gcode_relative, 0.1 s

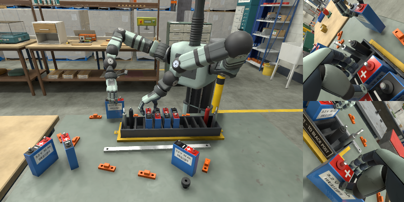R 485 -205 127, 0 0 -100, 61 79 0, 24, tips 13 21 104, 19 57 106, 3 57 105, -11 57 102. L 442 1 125, 0 0 -100, -71 71 0, 35, tips 13 -15 104, 17 -63 105, 3 -62 105, -11 -63 102. Base. Camera 976 492 572, -66 -58 -47, -67 74 2

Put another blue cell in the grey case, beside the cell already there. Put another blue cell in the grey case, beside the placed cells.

T1 G91 G1 X-0.1 Y-0.5 Z24.2 A0.0 B0.0 C0.0 S9.2
T2 G91 G1 X-0.7 Y0.0 Z9.0 A0.0 B0.0 C0.0 S36.6
T2 M100 (thumb) -0.7 -0.5 1.1
